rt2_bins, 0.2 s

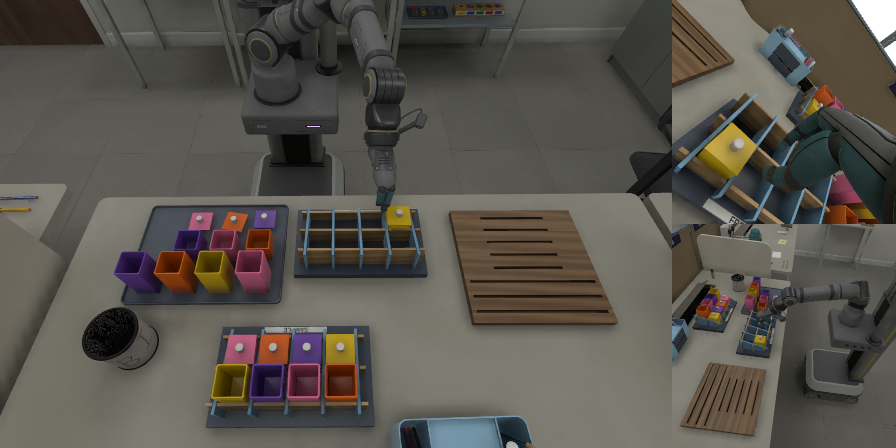R 573 280 123, 3 0 -100, 100 -4 3, 13, tips 13 21 104, 12 58 106, 6 36 61. Base. Camera 1009 188 694, -55 -1 -83, 0 100 -1

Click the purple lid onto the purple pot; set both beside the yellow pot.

0 124 94 125 129 129 130 214 128 128 128 128 128 128 128 128 128 128 128 128
